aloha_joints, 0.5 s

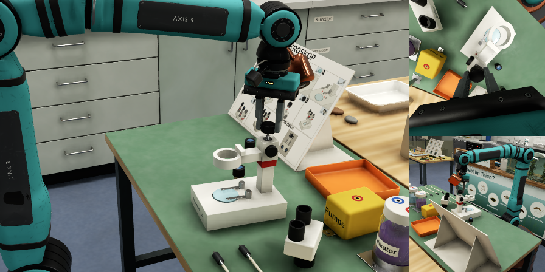R joints 37 -6 103 0 83 -60, 483 -322 211, 0 0 -100, -39 92 0, 31. Camera -392 -940 685, 66 61 -43, 69 -73 1
[0.653, -0.112, 1.799, 0.004, 1.455, -1.050, 0.28]

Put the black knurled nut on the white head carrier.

[0.652, -0.112, 1.812, 0.000, 1.437, -1.047, 0.00]
